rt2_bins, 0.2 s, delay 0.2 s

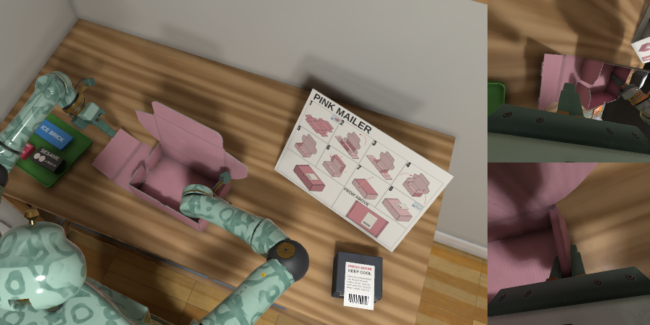R 529 -99 844, 41 -4 -91, -10 -100 0, 9. L 565 271 928, 5 -58 -81, -10 -81 57, 0. Base. Camera 107 -379 2100, 41 19 -89, 42 -91 0

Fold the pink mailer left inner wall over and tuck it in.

0 128 128 128 128 128 128 244 131 139 103 117 130 128 255 128 128 128
